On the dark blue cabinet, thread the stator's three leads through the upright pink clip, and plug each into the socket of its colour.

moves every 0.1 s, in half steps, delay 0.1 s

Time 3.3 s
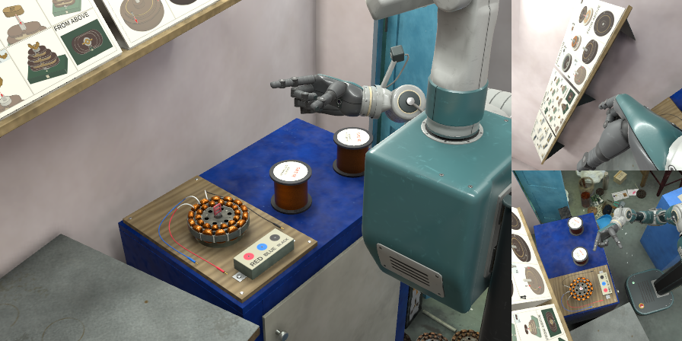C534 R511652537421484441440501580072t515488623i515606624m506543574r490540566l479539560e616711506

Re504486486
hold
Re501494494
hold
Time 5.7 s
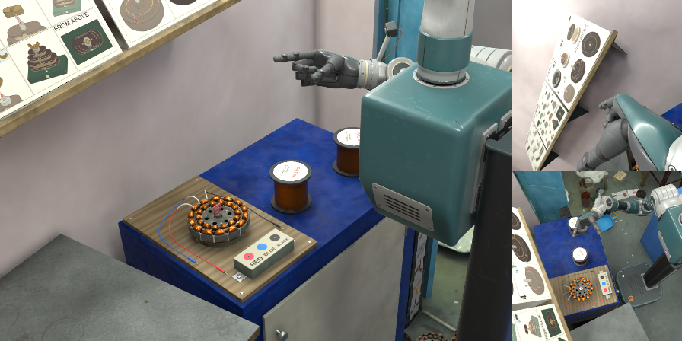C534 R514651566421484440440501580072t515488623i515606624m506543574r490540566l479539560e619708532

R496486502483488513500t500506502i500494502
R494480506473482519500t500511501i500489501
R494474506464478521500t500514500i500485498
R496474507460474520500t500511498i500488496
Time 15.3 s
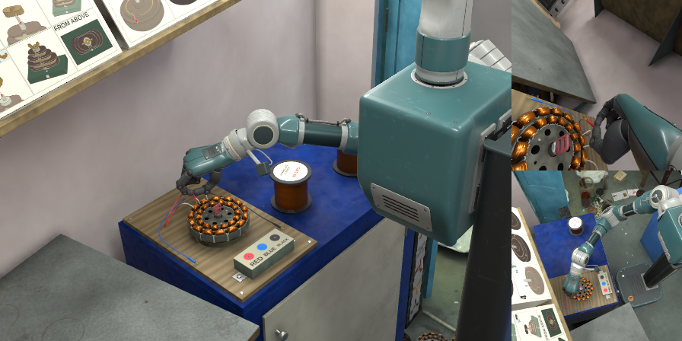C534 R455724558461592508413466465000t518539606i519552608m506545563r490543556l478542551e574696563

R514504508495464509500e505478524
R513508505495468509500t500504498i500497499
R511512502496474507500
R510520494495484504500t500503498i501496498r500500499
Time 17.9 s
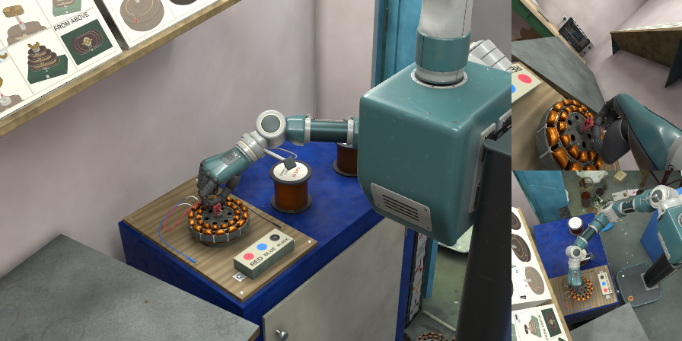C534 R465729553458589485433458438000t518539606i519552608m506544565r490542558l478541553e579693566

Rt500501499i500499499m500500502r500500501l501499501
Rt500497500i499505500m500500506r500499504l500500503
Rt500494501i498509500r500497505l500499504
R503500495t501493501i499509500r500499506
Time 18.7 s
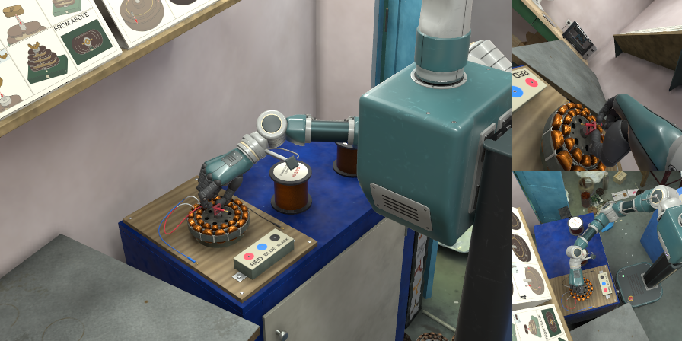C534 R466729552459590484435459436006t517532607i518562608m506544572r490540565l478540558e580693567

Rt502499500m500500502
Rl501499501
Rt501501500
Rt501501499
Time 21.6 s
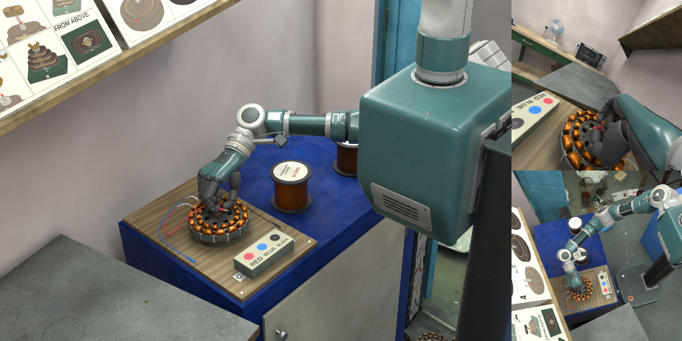C534 R471729549489590458436461434004t518533606i518561608m506544574r490540566l479539559e567689568

Ri501495500
Ri501495500
R499498497t500502501i500495500
Ri500497500
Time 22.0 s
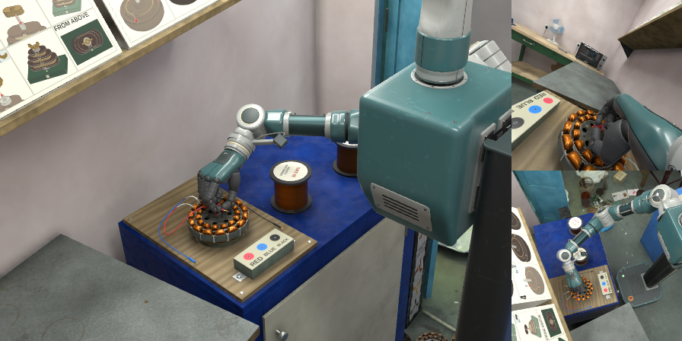C534 R471730549489590458436461434000t518537606i519556608m506544574r490540566l479539559e567689568

Rt500499499i500499499
Rt501502497i501497497m500500498r500500497l500500498
Rt501503497m500500497
Rt500505498i500496499m500500497r500500497l501500497
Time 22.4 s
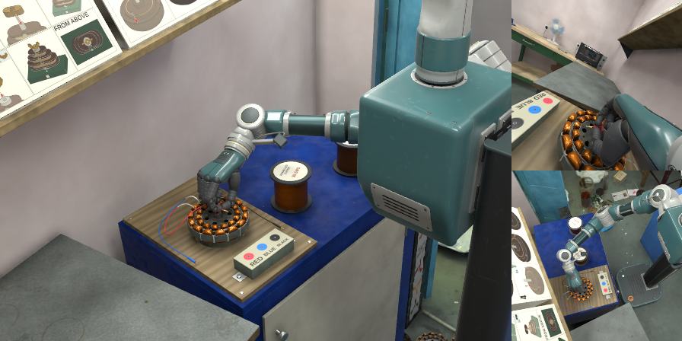C534 R471729549489590458436461434000t518537606i519554607m507544574r490540566l479539559e567689568

Rt500502499i500498500m500500497r500500497
Rt499501500i500499500m500500497r500500497l500500498
Rm500500497l500501498
Rt500502500i500498500r500501498
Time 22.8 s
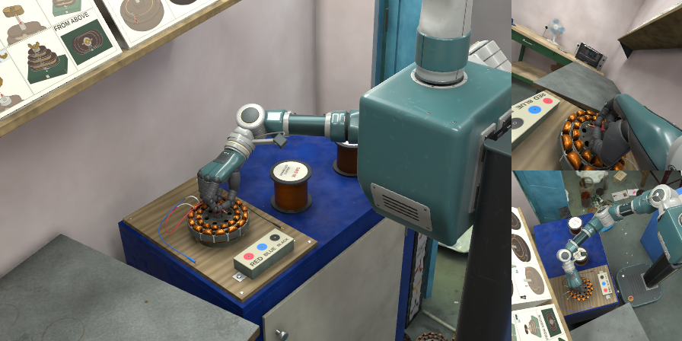C534 R471729549489590458436461434000t518538605i519553608m507544569r490540561l479539556e567689568

Ri500498499
R504498493t501503498i501496498
R511496486t500506497i501494497m500500498r499501499l500500499
R517494480i501494496m500500497r499501498l500501498e522500506
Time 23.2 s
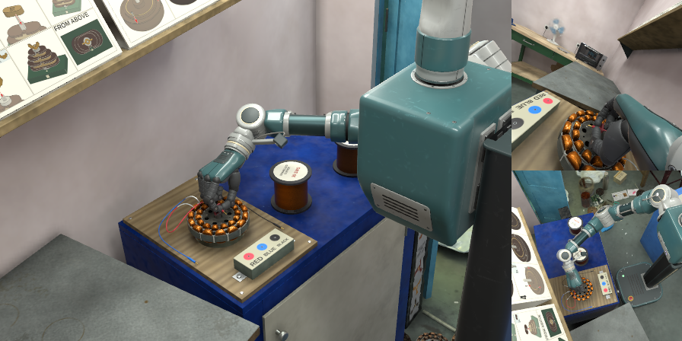C534 R471729549489590458436461434000t518538606i519553608m507544568r491541560l479540554e567689568

R520494475t500507497i501493496
R522494471502502501500m500501498r500501498l500501498
R524494463505502503500m500501498r500501498
R525494459508502507500
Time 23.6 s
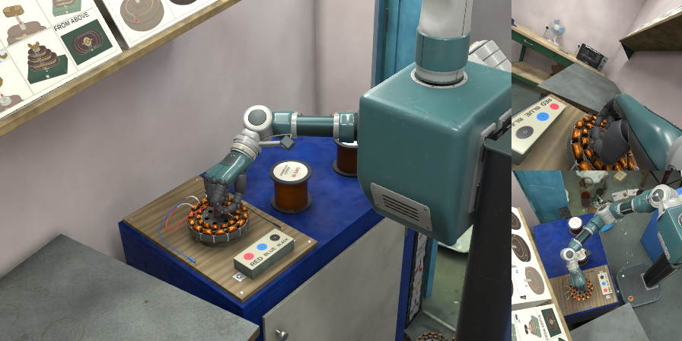C534 R475728544488590459436461434000t518538606i519553608m507544565r490542558l478542552e573690569

R524494456513504510500
R522494455518504513500
R520496458521506515500
R515498463523506516500
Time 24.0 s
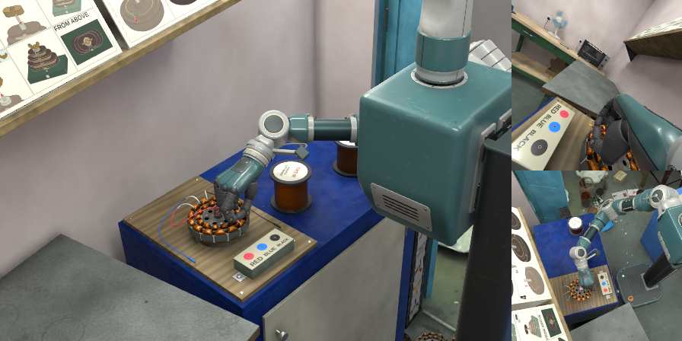C534 R480727536481593468437463432000t518538606i519553608m507545563r490543556l478542551e582692569

R512498468526508518500
R510500471530508520500
R511500469529508522500
R511500469529508522500
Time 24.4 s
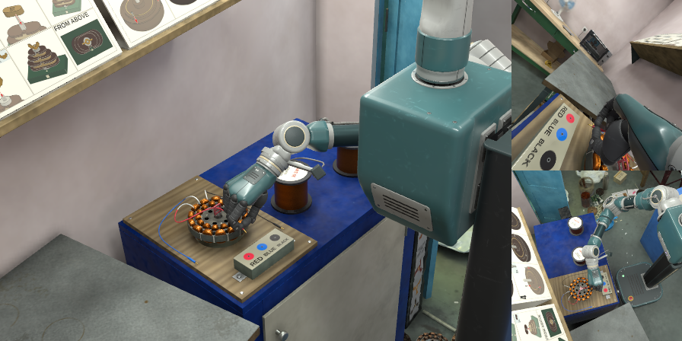C534 R482727530467594488438469428000t518538606i519553608m507545563r490543556l478542551e590693568

R510500471530508520500
R509502473530508520500
R509502473532508521500
R508504479532508521500
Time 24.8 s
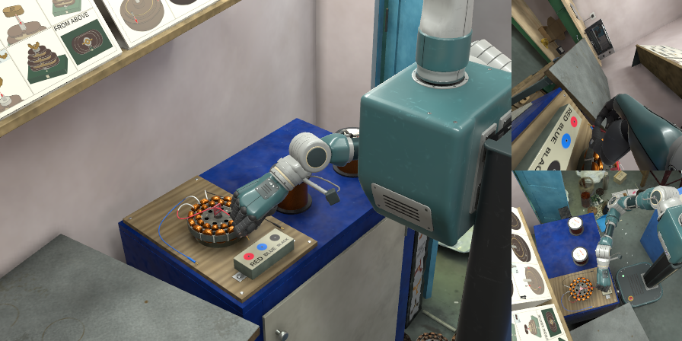C534 R484727525453588509438475426000t518538606i519552608m507545563r490543556l478542551e596697563

R506504485531508523500
R505506491529508522500t501507496i502492495
R504506493530510520500r500501499
R503506495532510521500
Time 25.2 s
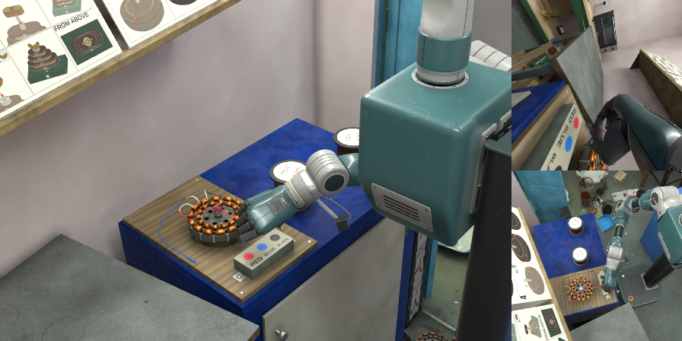C534 R485728523441575530438481424000t518538606i520552608m507545563r490543556l478542551e603703553

R505506496532508521500t501509495i499491494
R505506496532508521500t501508496i498493495m500500499
R504508498530510520500
R504508498530510520500
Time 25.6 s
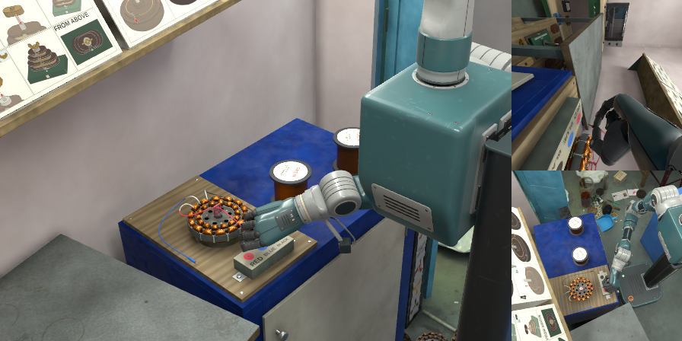C534 R485728523433556549436488424000t517538606i520553609m507545563r490543556l478542551e610709539

R505508496532510521500
R505508496532510521500t501509495i499491494
R505508496533508519500t502511494i500489493
R505510496527506516500
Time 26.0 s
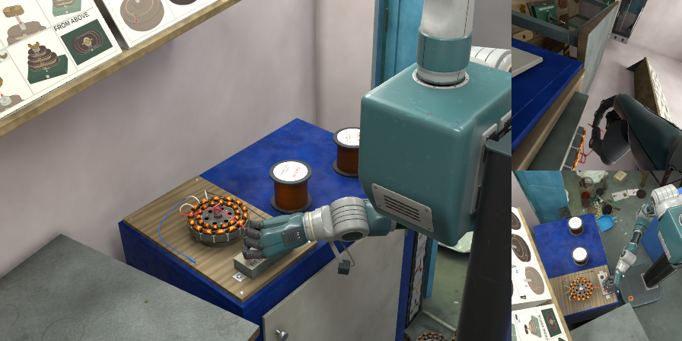C534 R486729523429532563432494427000t518538606i522552608m507545562r490543556l478542551e616712520

Rt502507496i500493495
R499502497503502502500
hold
Rt501507496
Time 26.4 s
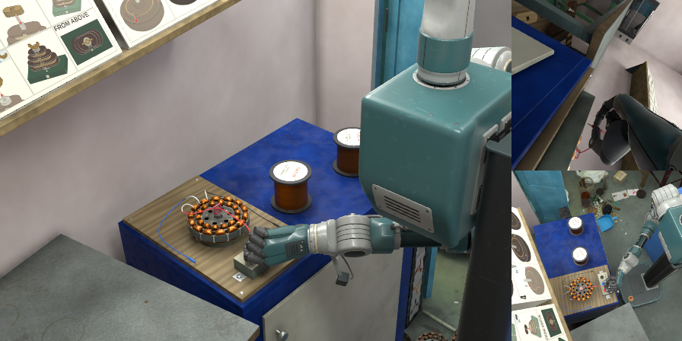C534 R486729523429519568431498428000t518538606i521552608m507545562r490543556l478542551e617712507

hold
R496498495501500503500
R492492490502500508500
R492492490502500508500
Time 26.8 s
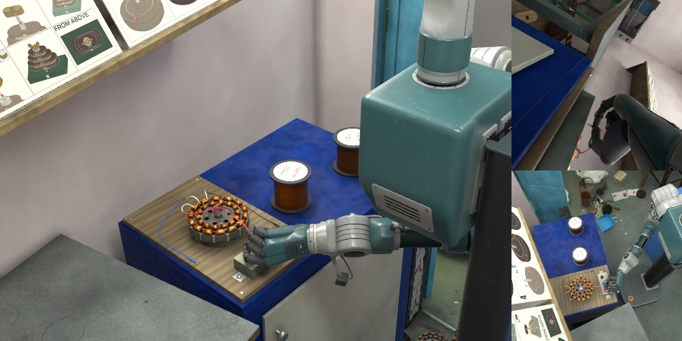C534 R486729523429519568431497428000t518538606i521552608m507545562r490543556l478542551e617712506

hold
hold
hold
R499500497
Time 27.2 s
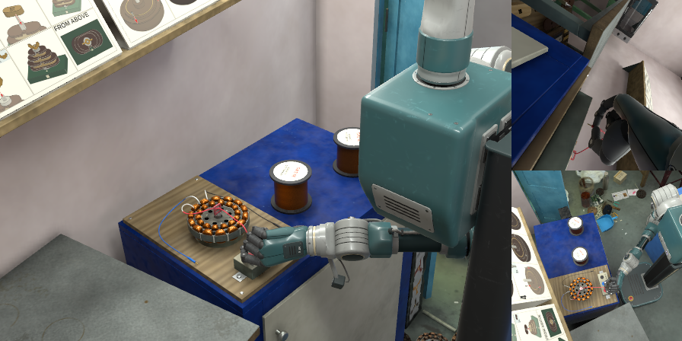C534 R485728522428515568431495428000t518538606i521552608m507545562r490543556l478542551e616712503

hold
R496504491
R496510488
R494512490
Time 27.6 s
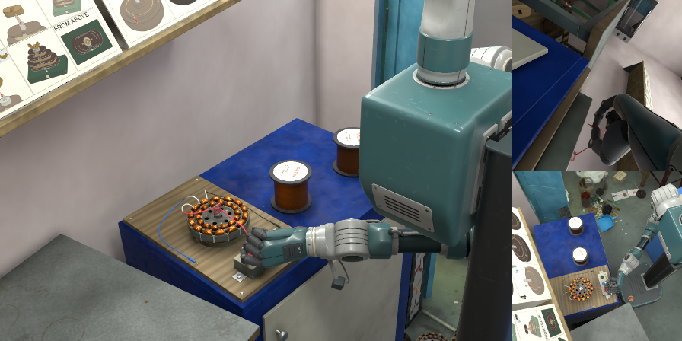C534 R484728521428515568431495428000t518538606i521552608m507545562r490543556l478542551e616712502

R495512492
R498510496
R499510497
R499508497
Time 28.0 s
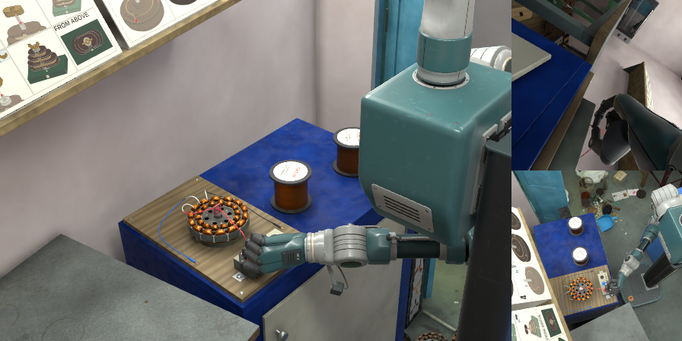C534 R484731520428515568431495428000t518538606i521552608m507545562r490543556l478542551e615712500

R499508497
hold
hold
Rt502507496
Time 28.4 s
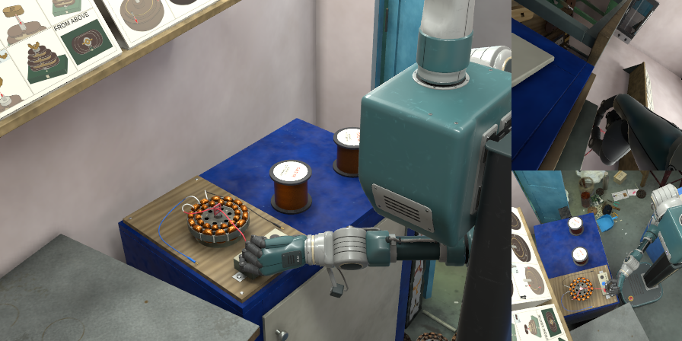C534 R484732519428515568431495428000t518538606i521552608m507545562r490543556l478542551e615712499

Rt502508496i499492495
R500502500502500501500t502511494i500490493m500500501
R500502500503500507500i501489493
R503504499506502510500t502510495i502492495
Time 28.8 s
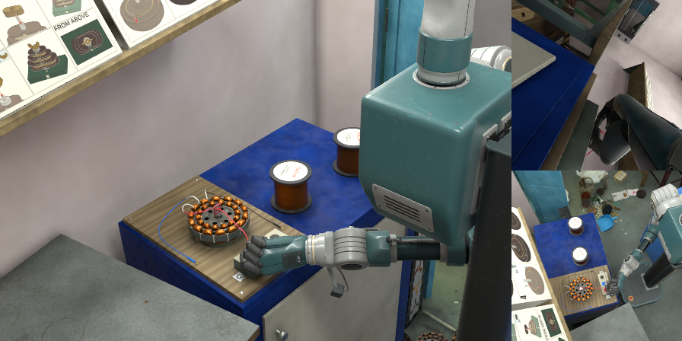C534 R484732520428514568431495428000t518537606i519552608m507545563r490543556l478542551e615712498

R501508498505502508500t502511494i502491494
R499510497502500504500t502512493i502489493
R498510499t502513492i502487491
R499510497t503515490i503486489
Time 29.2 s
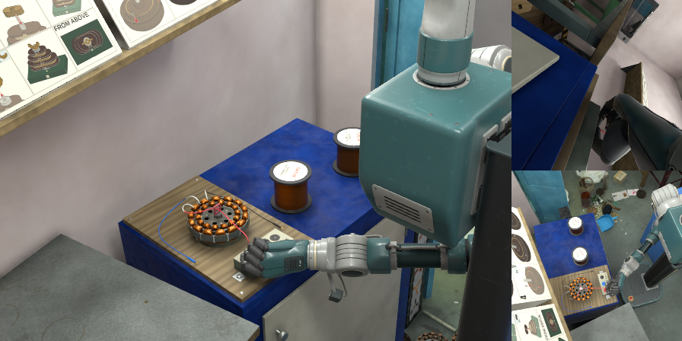C534 R485733520428509568431493428000t518538606i519552609m507545563r490543556l478542551e614712492

R499512497t504517489i504484488
R501514498t504518488i504483487
R500514500i504483486
R499516502
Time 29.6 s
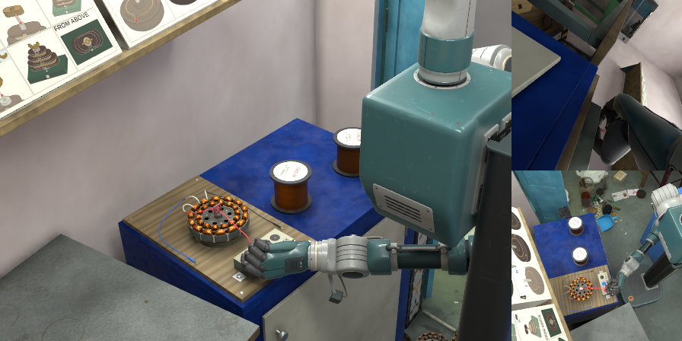C534 R485733519427508568431493428000t517539606i519552609m507545563r490543556l478542551e614711491

hold
hold
R497514501
hold
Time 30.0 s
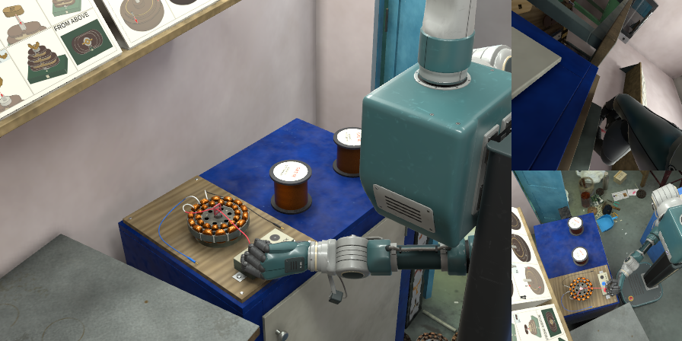C534 R485733519427508568431492428000t517539606i519553609m507545563r490543556l478542551e614711492

hold
R500506500
R500498500
R498492499
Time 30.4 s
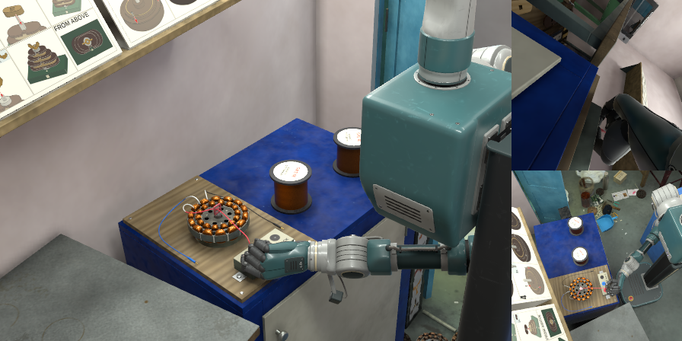C534 R485733519428509568431493428000t517539606i519553609m507545563r490543556l478542551e614712492

R498484499
R498478499t504514492i503486490m500500499l500500499
R498482499t503512493i502488491
R498490499t503508495i502492494
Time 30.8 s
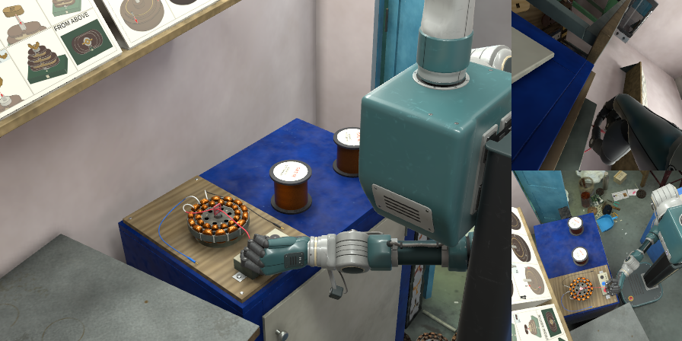C534 R485730520428509568431493428000t518538606i519552608m507545563r490543556l478542551e615712493

hold
Rt502508496
Ri502492495
hold
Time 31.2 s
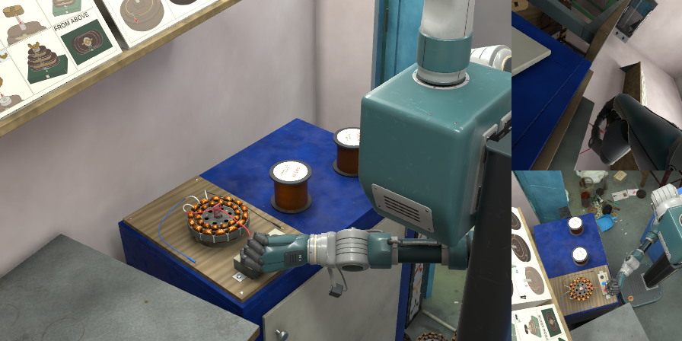C534 R484729520428509568431493428000t519538606i519552608m507545562r490543556l478542550e615712494

hold
hold
R498500499
hold
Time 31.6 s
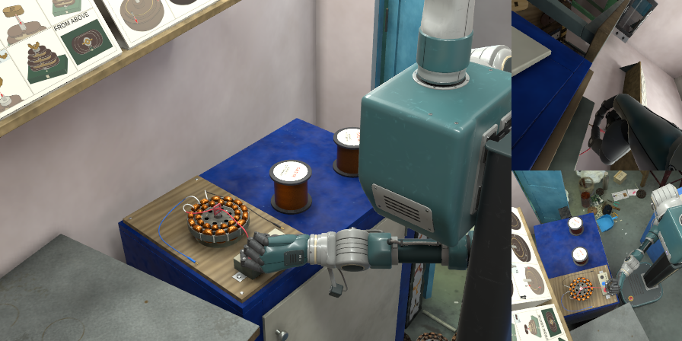C534 R485729520428509569431493428000t519538606i521552608m507545562r490543556l478542550e615712494

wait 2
R497506498
R495512497
R495512497
R497508498
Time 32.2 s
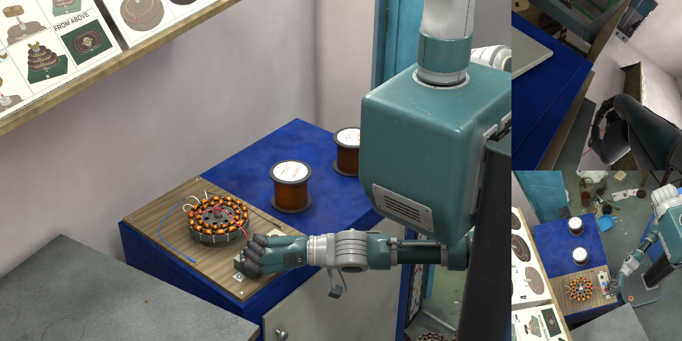C534 R484730520428509568431493428000t519538606i521552608m507545562r490543556l478542550e614712494

R498508499
R501508498
hold
R499504497t502510494i501490493l500500501
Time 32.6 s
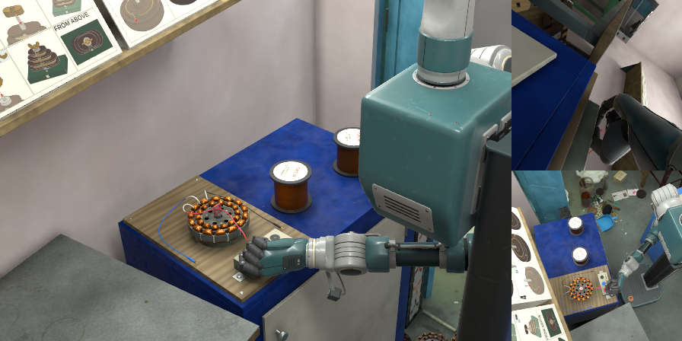C534 R484732520428509569431493428000t519538607i521552608m507545562r490543556l478542550e614712493

Ri500491493
Ri501490493
Rt502513493i502489493
Rt502515491i502486490l501500500
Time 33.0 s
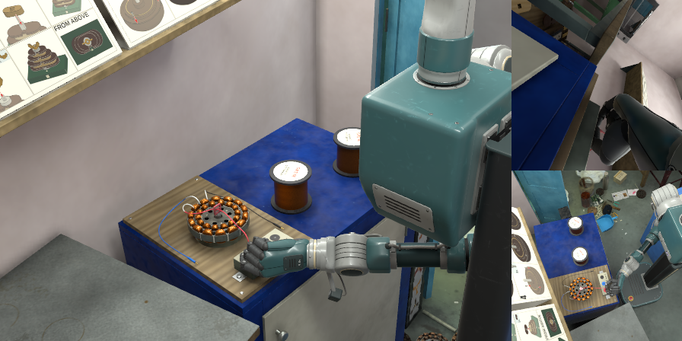C534 R484732520428509569431493428000t519538606i520552608m507545562r490543556l478542551e614712493

R498504499499500497500t502517489i502485488
R497504501499500495500t503518488i503483486
R496506500
R496508500
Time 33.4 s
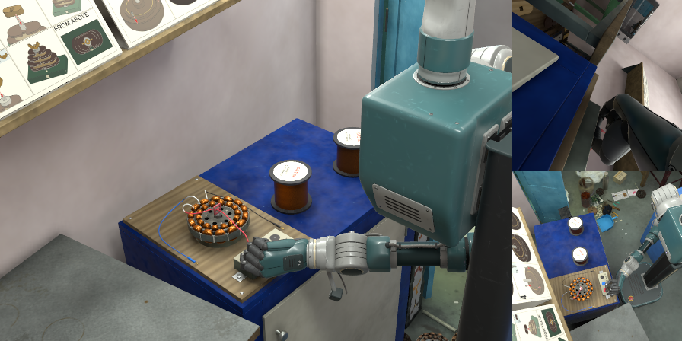C534 R484732520428511568431494428000t519538606i519552608m507545562r490543556l478542551e614712494

R494510499t503518489
R495512497
R498512499
R500512500
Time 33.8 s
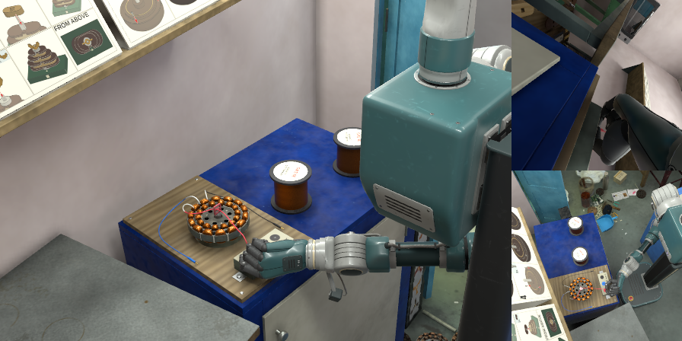C534 R484733520428511568431494428000t518538606i519552608m507545562r490543556l478542551e614712494

R499514502
R499514502
hold
R497508501
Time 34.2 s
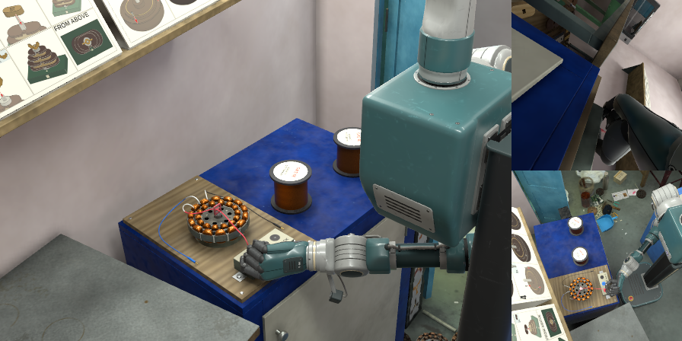C534 R484734520428511568431494428000t517539606i519552608m507545562r490543556l478542551e614712493

hold
hold
R496504500
R496500500499500497500t503513493i503487491
R496498500498500496500t501505498i501495497
